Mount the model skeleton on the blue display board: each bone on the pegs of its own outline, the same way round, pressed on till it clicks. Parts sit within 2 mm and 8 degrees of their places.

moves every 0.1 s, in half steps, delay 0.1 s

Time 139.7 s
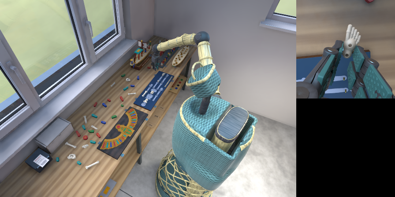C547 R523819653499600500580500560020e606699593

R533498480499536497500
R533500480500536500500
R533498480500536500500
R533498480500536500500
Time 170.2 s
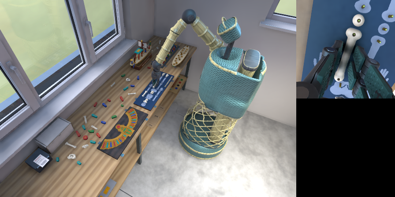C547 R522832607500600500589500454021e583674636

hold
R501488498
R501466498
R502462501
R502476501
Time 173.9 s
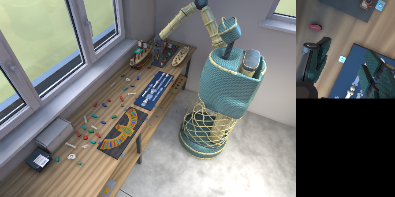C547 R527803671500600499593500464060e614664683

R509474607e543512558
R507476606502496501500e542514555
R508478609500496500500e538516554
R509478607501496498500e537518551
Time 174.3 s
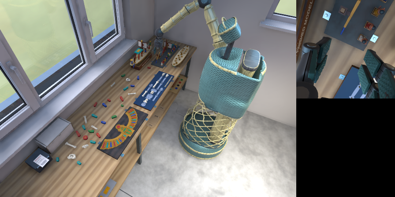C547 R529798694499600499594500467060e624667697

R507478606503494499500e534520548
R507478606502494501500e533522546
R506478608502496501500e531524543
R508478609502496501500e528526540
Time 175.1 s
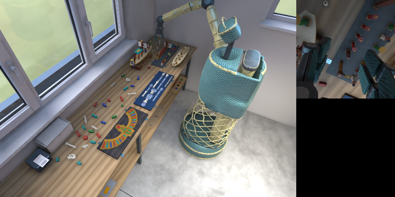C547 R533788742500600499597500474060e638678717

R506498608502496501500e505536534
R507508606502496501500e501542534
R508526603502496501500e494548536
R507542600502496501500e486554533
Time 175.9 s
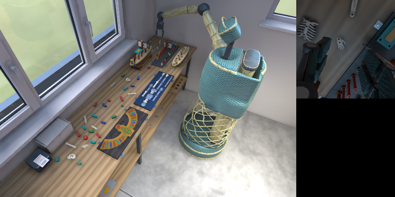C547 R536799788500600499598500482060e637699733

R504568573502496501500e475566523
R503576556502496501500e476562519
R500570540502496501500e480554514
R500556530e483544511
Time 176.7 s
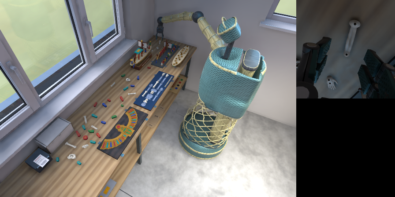C547 R538823807500600499599500486060e628722740

hold
hold
R500498500
hold
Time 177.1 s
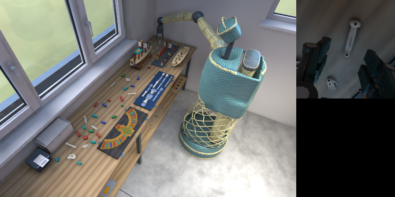C547 R538823807500600500599500486060e628722740

R504508508500498500500
R509520516502494501474
R510532520502492501500
R508538518500494500474
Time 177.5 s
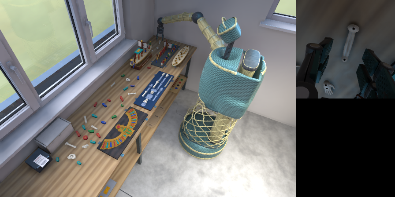C547 R539826810500600500599500489044e628724741

R505538510
R501536503
R501530498
R501522498
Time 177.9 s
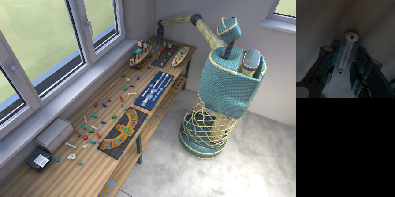C547 R540834812500600500600500491028e627729742

R501514498
R499508497
hold
hold
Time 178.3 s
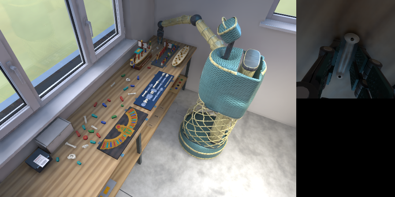C547 R540836812500600500600500491028e626731742

R501508498500500500487
hold
hold
R496506499
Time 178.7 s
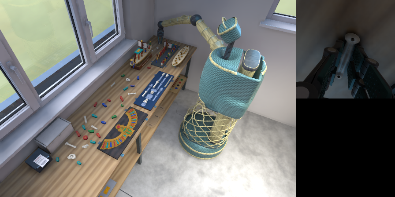C547 R540836812500600500600500491019e626731742

R496500499
R496486499499500502494
R498464499e514486503
R501440498
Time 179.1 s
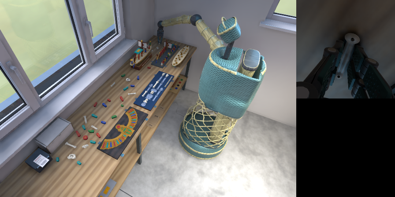C547 R540835812500600500600500491019e626730742

R501446498
R501472498
hold
hold
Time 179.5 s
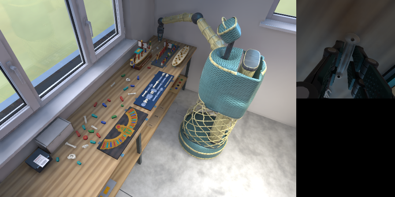C547 R540826812500600500600500491019e628726742

hold
R499496497
hold
R499498497
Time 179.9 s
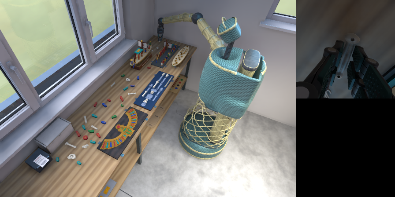C547 R540826812500600500600500491019e628726742

R499496496
hold
hold
hold
R500482489500492500500
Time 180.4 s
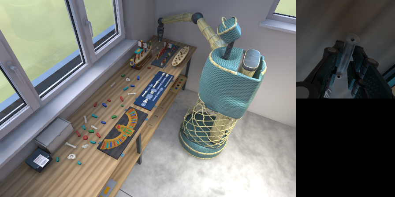C547 R540826811500600500600500491019e628725741

R500462477502482501500
R499438461502474501500
R498424451501466498500e532448492
R498418446499462497500e538448490
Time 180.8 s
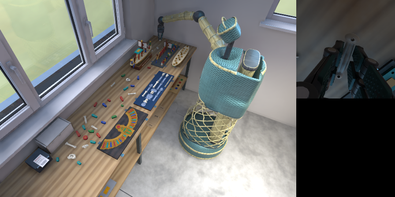C547 R540819807499600501600501502019e632719741

R499420444498462499500e536450489
R500428434500462500500e536450489
R500436423500462500500e536452489
R497440418499462497500e532456488
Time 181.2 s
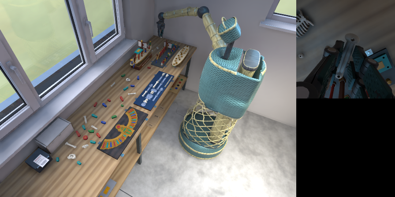C547 R539803795499600501595501531019e640707738

R498444416499462497500
R498448416498462499500
R499454415498462499500
R498468410500462500500e522476491
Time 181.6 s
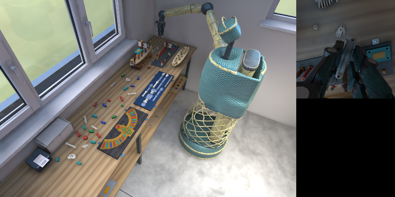C547 R539791777500600500583500556019e647698736

R497486406500462500500e520482492
R497502401498462499500e513486494
R497510401498462499500e506490496
R497516401498462499500e503494497
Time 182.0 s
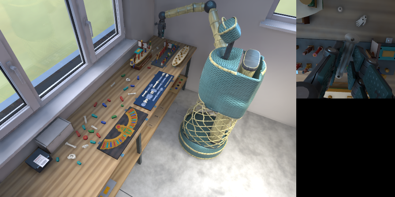C547 R538787757500600501563500578019e651693733

R498516404498462499500e499494496
R498518404500462500500e496494494
R497518401500462500500e491494495
R499518402498462499500e487496493
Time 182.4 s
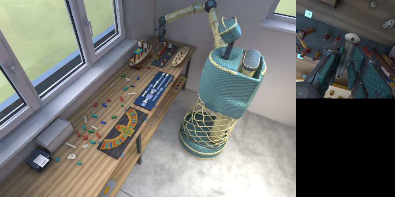C547 R538790736500600500538500592019e651691732

R498516404498462499500e484496492
R498518404500462500500e480496491
R496516403499462502500e476498491
R498518404498462499500e474498491
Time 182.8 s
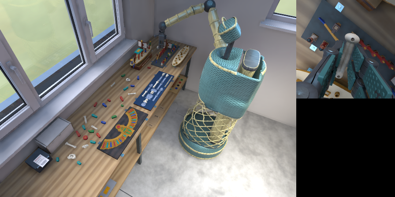C547 R537794715500600501510499599019e647690730

R498518404498462499500e469498487
R498520404498462499500e465498485
R498520404500462500500e463498485
R497522406499462502500e459502485
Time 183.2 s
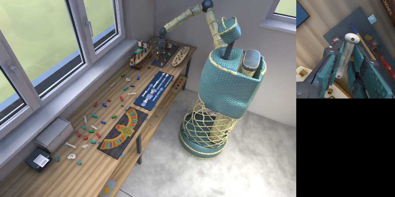C547 R537799694500600500481500598019e640689727

R497528406498462499500e453504483
R497532408498462499500e450506480
R497534408500462500500e446508479
R499532408499464502500e445508476
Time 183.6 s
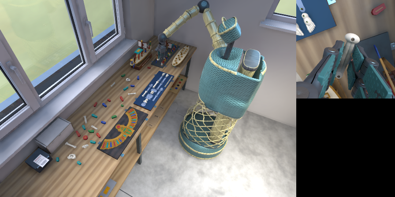C547 R536805674500600500454500589019e629689723

R499532408497464501500e444508474
R499534408498462499500e440512470
R499532413500464500500e439514468
R499530419499466502500e446512468
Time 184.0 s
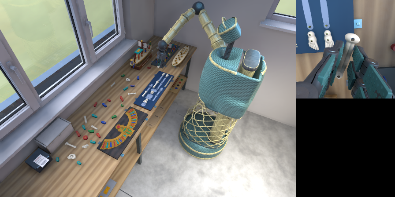C547 R536812654500600500431500572019e616691716

R498526427497470501500e449512469
R499524438500474500500e456514474
R499524449500476500500
R499528466500480500500
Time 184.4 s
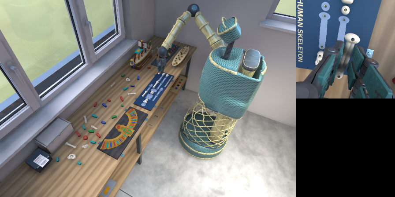C547 R535818638500600500416500554019e605693709

R498526480498486499500
R501524490498492499500
R501518496
R501508498
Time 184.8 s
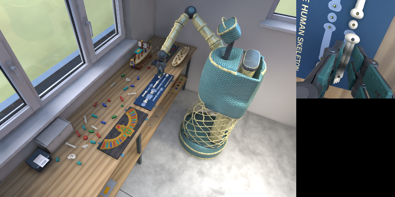C547 R535824632501600499410501544019e599696707

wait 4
R500500500
R500502500
hold
hold
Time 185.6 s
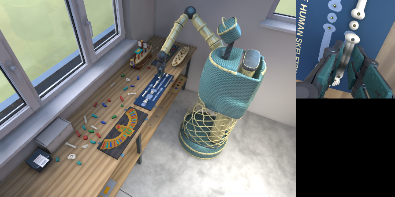C547 R535825632501600499410501544019e599697707

R502500501
hold
R500502500
R500510500502498501500
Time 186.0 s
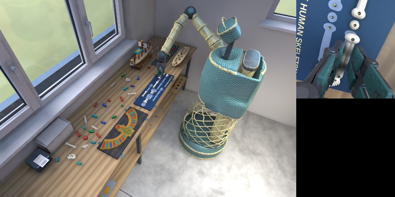C547 R535825633500600499410501544019e599697707

R502518501
R502520501e492512504
R502518501
R500514500
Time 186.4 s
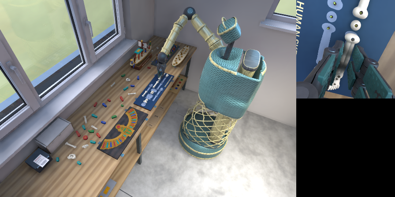C547 R535829633500600500410500544019e597698706

R498510499
R500508500
R500508500499500502500
R500506500
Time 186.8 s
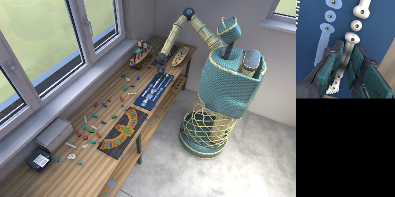C547 R535831633500600500410500543019e596700706

R501506498
hold
hold
hold
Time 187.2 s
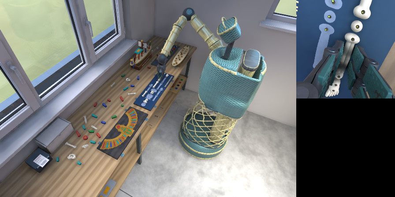C547 R535832632500600500410500543019e596700706

R500500500500500500510
R500500500500500500505
hold
hold
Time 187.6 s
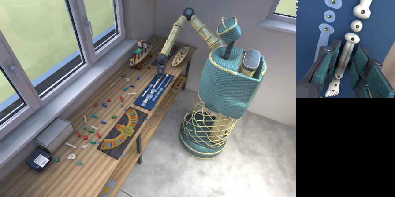C547 R535832633500600500410500543024e596700706

R500488500
R500468500
R503462499
R503476499
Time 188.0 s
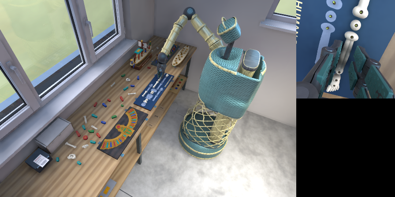C547 R535828633499600500410500544024e597698706

R502494501e502502505
Re501506504
hold
R501500498500500500476
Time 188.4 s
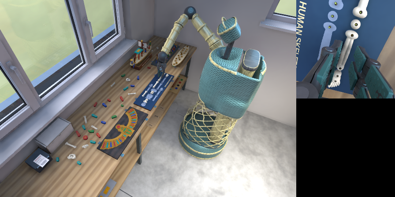C547 R536826633499600500410500543024e599697707

hold
R500500500
hold
R500502500
